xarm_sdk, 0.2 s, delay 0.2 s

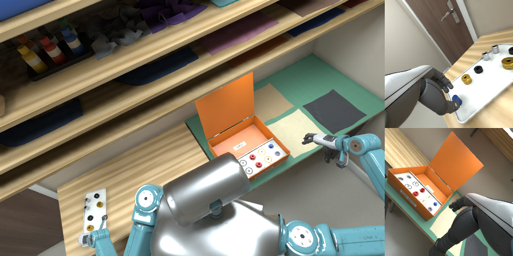R 470 -327 263, 0 0 -100, 63 78 0, 96, tips 15 -12 123, 21 106 124, 4 106 125. L -136 620 52, 7 19 -98, 44 -89 -14, 32, tips 15 -23 124, 22 -70 125, 4 -71 126. Base. Camera -56 -77 1178, 48 29 -83, 29 -94 -16
right.set_servo_cartesian([470.2, -327.2, 262.7, 179.9, -0.2, 141.0])
right.set_gripper_position(850)
right.move_thumb(15.0, -12.0, 123.1)
right.move_index(21.2, 105.6, 124.3)
right.move_middle(4.0, 106.3, 125.3)
left.set_servo_cartesian([-135.8, 619.8, 52.4, -171.7, -8.6, 25.1])
left.set_gripper_position(285)
left.move_thumb(14.9, -23.2, 124.1)
left.move_index(21.5, -70.1, 125.4)
left.move_middle(4.4, -70.7, 125.5)
base.move(0.0, 0.0, 0.0)

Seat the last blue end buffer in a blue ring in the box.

right.set_servo_cartesian([470.6, -327.3, 262.6, 179.8, -0.2, 140.9])
left.set_servo_cartesian([-136.1, 620.3, 36.0, -171.6, -8.4, 25.0])
left.set_gripper_position(283)
left.move_thumb(15.0, -23.0, 124.2)
left.move_index(21.5, -69.8, 125.4)
left.move_middle(4.4, -70.2, 125.5)
base.move(-0.1, 0.0, 0.0)
